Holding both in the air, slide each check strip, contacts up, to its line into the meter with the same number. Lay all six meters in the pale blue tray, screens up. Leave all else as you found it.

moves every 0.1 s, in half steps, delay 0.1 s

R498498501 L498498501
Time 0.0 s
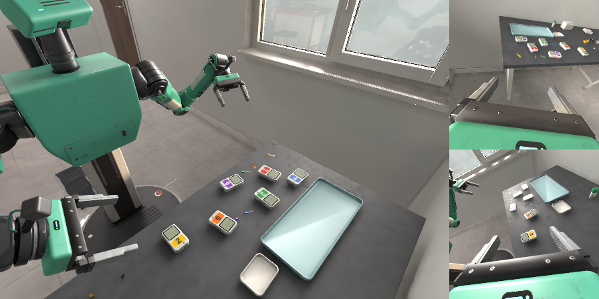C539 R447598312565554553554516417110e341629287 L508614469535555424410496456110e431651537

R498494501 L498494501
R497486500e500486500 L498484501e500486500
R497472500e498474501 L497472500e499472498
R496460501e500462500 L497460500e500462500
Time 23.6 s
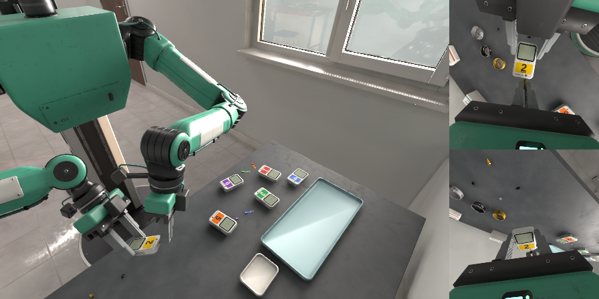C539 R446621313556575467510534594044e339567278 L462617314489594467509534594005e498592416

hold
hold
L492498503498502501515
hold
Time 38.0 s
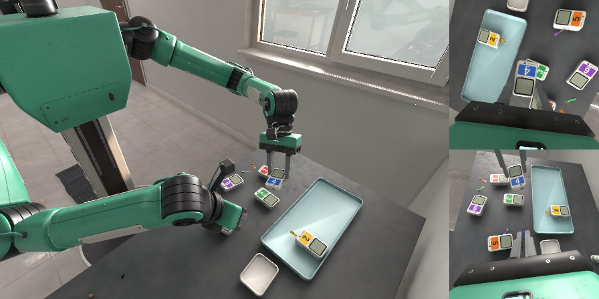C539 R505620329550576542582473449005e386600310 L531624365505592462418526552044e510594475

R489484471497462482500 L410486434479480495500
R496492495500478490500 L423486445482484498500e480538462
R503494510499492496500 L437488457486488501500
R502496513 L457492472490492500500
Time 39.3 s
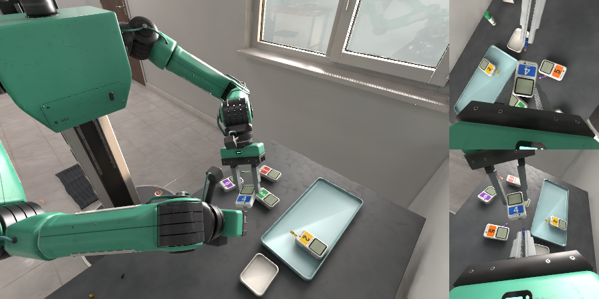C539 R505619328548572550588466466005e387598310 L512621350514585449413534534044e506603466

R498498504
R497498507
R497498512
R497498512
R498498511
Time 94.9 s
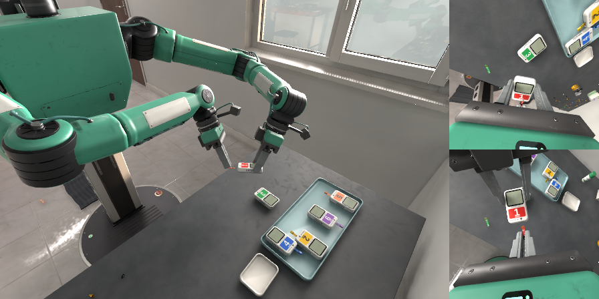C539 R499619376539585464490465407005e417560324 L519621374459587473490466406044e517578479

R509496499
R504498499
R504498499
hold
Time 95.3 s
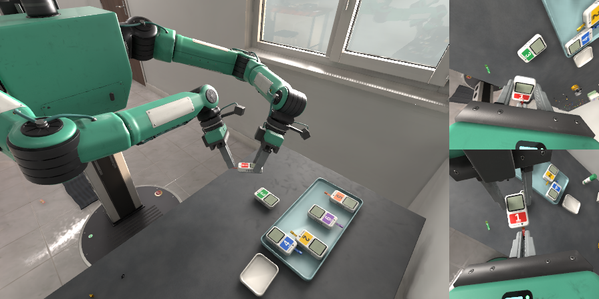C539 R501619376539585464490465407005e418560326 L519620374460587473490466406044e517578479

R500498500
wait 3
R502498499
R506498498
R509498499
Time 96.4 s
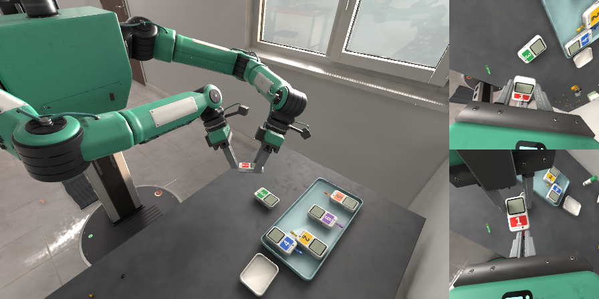C539 R503619376538585464490465407005e419560327 L519621374460588473490466406044e517578479

R502496499500500497515
hold
hold
hold
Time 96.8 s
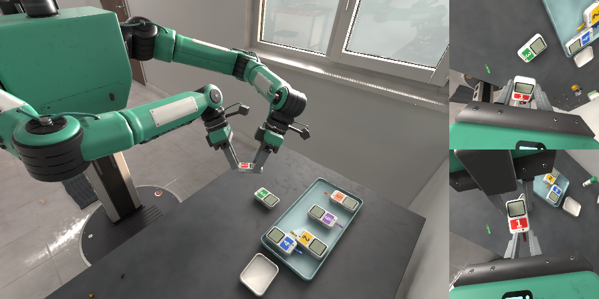C539 R504619376539585464490466407020e419560327 L519621374459587473490466406044e517578479

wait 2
R486498501 L512498499
R474500504 L528498497498502497500
R465506516506496498500 L540498491493516487500
R465512530514490495500 L544498486487534475500
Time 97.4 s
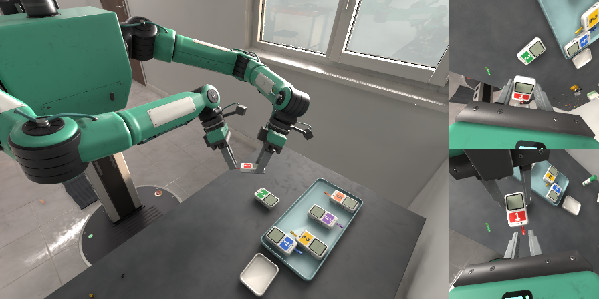C539 R501619376539585465490466407020e418560326 L522621373460587472489466407044e517578478

R494522544523484491500 L533500484481550464500
R528530559531478485500 L517500483480560455500
R544536564534476483500 L512502482483566453500
R544538562532476482500 L512502482486568453500
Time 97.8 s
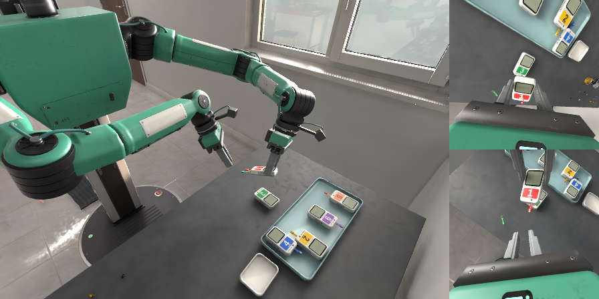C539 R501624386548586484499482402020e415567322 L529621370473592473449462423044e517577474

R532542544524484485500 L512500482489568454500
R516544525513490491500 L509500481493570453500
R504534509506496495500 L509502481497570455500
R500522503 L510502480500572456500
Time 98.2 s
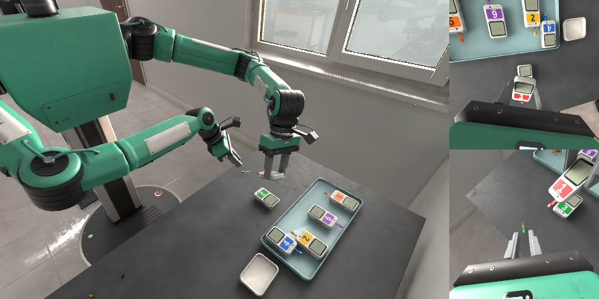C539 R508634395556582505511499401020e413578325 L532622366493596474408484464044e518576472

R499510498 L510502480502572459500
L512502482505572459500
R498500501 L512502482509574461500
L510502480512576462500
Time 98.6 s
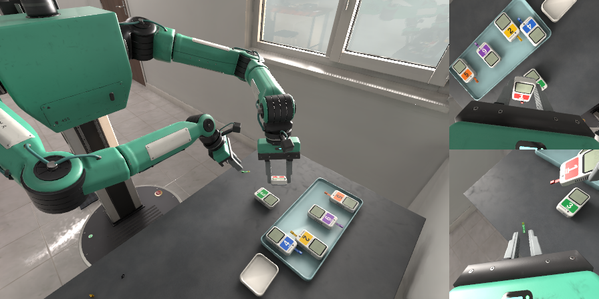C539 R508637396557582507512500401020e412580325 L535624361510596474403516519044e519574468

L512502479516578464500
L512502479517576466500
L512502479518576470500
L512502482519578472500
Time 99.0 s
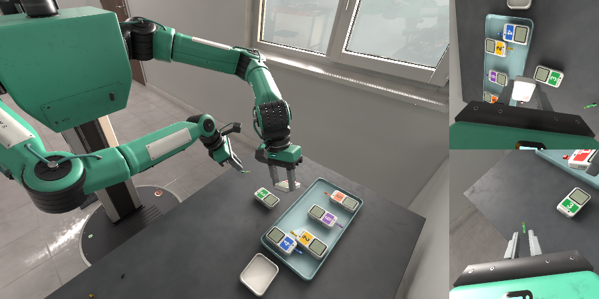C539 R508637396557582507512500401020e412581325 L539625357522594474438533571044e520572464

L510502480520578473500
L512502479521576475500
L512502479521578475500
L513502481522580476500
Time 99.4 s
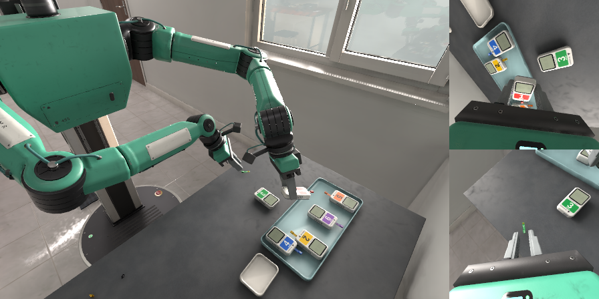C539 R508637396557582507512500401020e412581325 L542626352525593474496528596044e520569459

L513502481522580476500
L513504481521576478500
L507520485516560481500
L503530488512544486500
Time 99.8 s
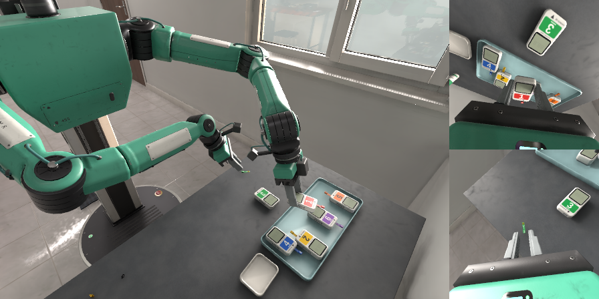C539 R508637396557582507512500401020e412581325 L545628348526593474555509583044e521566455

L501530494507524493500
L499520498
L498510501
L496504501
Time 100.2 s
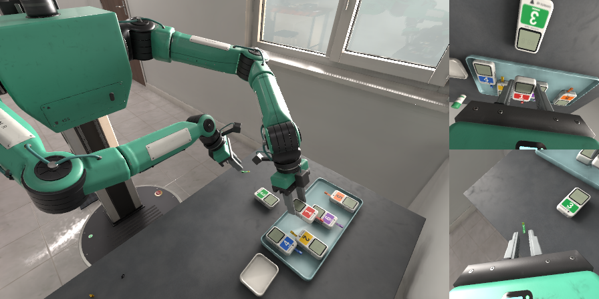C539 R508637396557582507512500401020e412581325 L546634346526593473571500570044e520568452

L496500501
hold
hold
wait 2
L500508500
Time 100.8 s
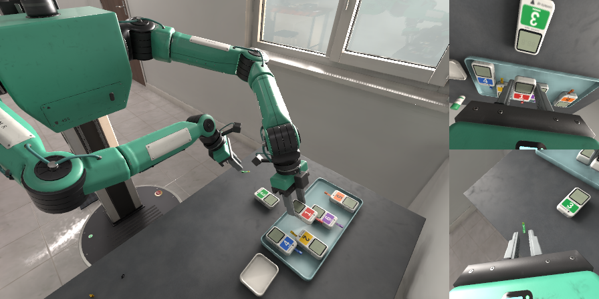C539 R508637396557582507512500401020e412581325 L546635346526593473571500570044e520568452

L501518502
L500522500
L499522498499500498500
L497520500
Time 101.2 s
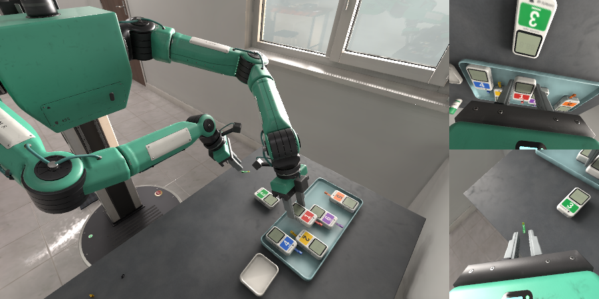C539 R508637396557582507512500401020e412581325 L547639346526593473571500570044e519570452

L497514502
L497506502
hold
L497500500
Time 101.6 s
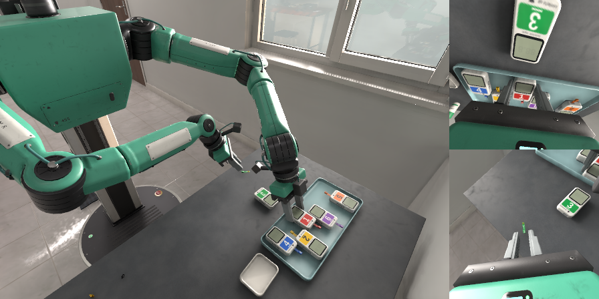C539 R508637396557582507512500401020e412581325 L547642346526593473571500570044e519571452

L497500500502500499510
R497498500 L497500500502500499507
hold
hold
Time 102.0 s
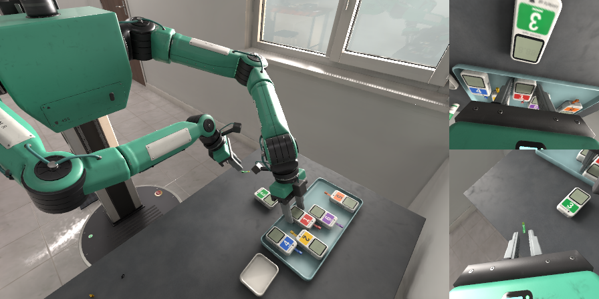C539 R508637396557582507512500401020e412581325 L547643346527593473571500570051e519572451

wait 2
L498482501
L498464501498498501500
L494446502495486504500
L491436504491470509500
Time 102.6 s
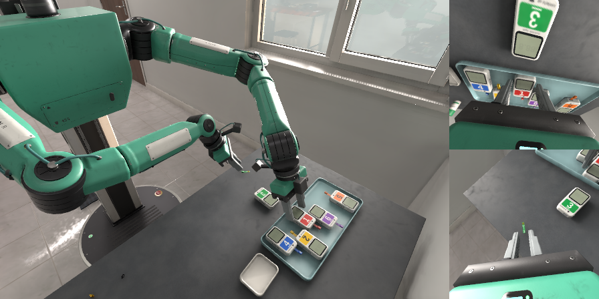C539 R508637396557582507512500401020e412581325 L547639346526593473571500571051e519570452

L487450509486448515500
L482474513481428521500e501496509
L481490514479418525500e499508508
L482494513479418525509
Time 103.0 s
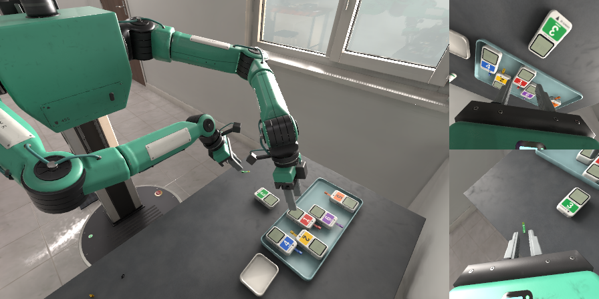C539 R508637396557582507512500401020e412581325 L544630348526593474539515591051e520567455

L482498513480418524500
L482498513483418524500
L481498514487418527500
L481498514490416527500
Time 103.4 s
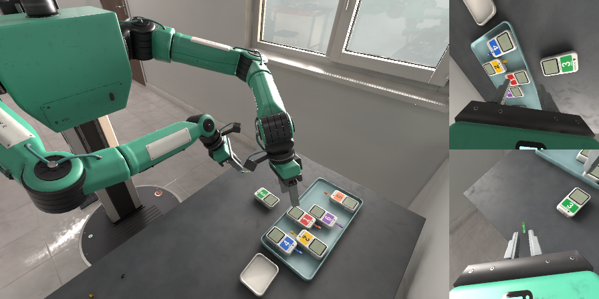C539 R508637396557582507512500401020e412581325 L541629351524594477475529592060e520571457

L482498513495418528500
L484498512500420527500
L484498512506422525500
L484498512510424525500
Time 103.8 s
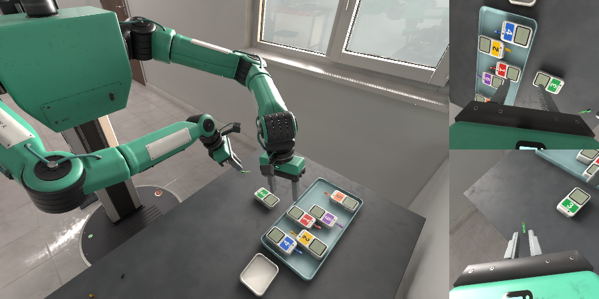C539 R508637396557582507512500401020e412580325 L538629354515598486420520556060e519574454

L484498512515424524500
L484498512519424523500
L484498512524424520500
L484498512529426516500
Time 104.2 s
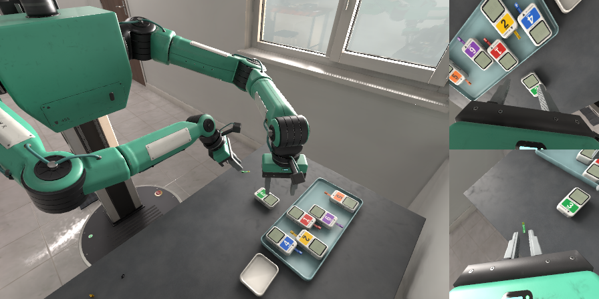C539 R508637396557582507512500401020e412580325 L534629356499600503400499503060e517575447

L484498512531428512500
L485500511533432508500e489490451
L487512509529444506500e493484456
L490522507522460504500
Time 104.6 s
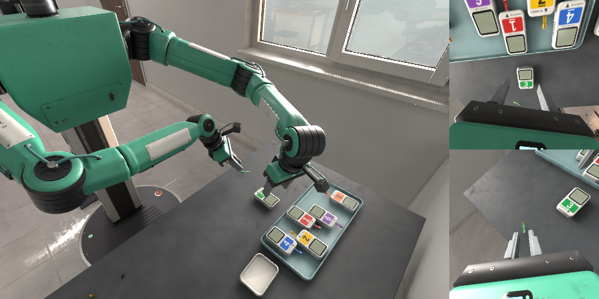C539 R508637396557582507512500401020e412581325 L531630359482596521414495449060e515575437

L495526504513480501500
L497522502504494499500
L497512502
L497504500
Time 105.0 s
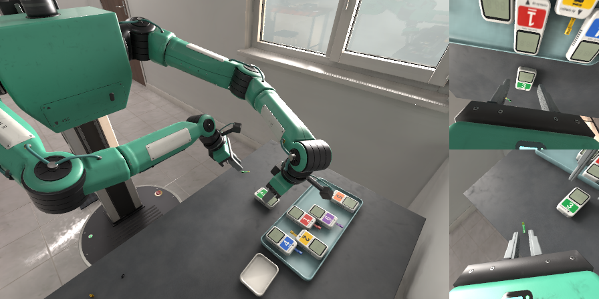C539 R508637396557582507512500401020e412581325 L530635360475593528426500433060e514575433

L497500500
hold
hold
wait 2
R508506501 L494506499
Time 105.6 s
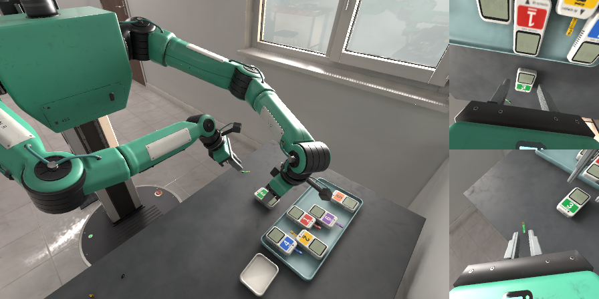C539 R508637396557582507512500401020e412581325 L530636360475593528426500433060e514576433

R518514504 L494516499
R518520504 L494524499
R513520501e507506517 L496524498
R506516501e505502511 L496518498
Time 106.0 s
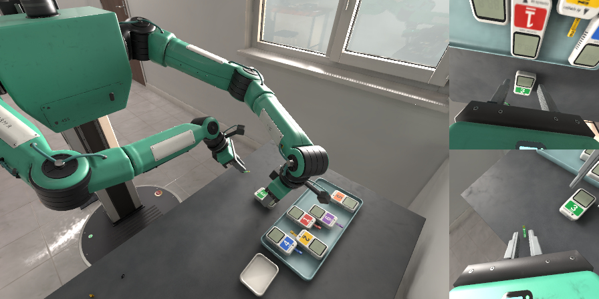C539 R512640396557582507512500401020e413582328 L530640360475593528426500433060e513577432

R500512500 L497512500
R497506500 L497508502
hold
L498500501
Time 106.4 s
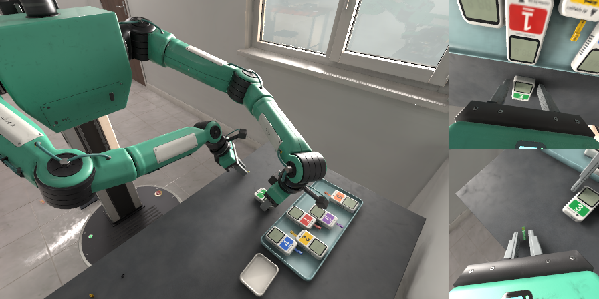C539 R513644397557582507512500401020e414583329 L530644359475593528426500433060e512579431

R497500500500500500480 L498498501500500500470
hold
hold
hold
